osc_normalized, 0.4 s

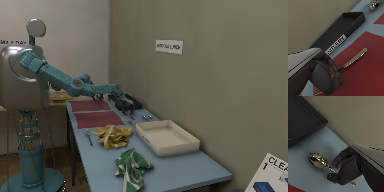R 677 -251 20, 0 0 -100, 100 -3 0, 26, tips 15 27 125, 21 67 126, 4 67 125. L 523 89 24, 0 0 -100, -100 -1 0, 0, tips 18 -36 106, 19 -53 108, 7 -44 65. Base. Camera 160 -1744 551, 38 89 -24, 92 -38 5

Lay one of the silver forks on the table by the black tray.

[0.000, 0.000, 0.000, 0.000, 0.000, 0.000, 0.46, 0.000, 0.000, 0.000, 0.000, 0.000, 0.000, 0.000, 0.000, 0.000, 0.001, -0.022, -0.086, 0.002, 0.000, 0.023, 0.99, 0.000, 0.000, 0.000, 0.000, 0.000, 0.000, 0.000, 0.000, 0.000, 0.000, 0.000, 0.000]
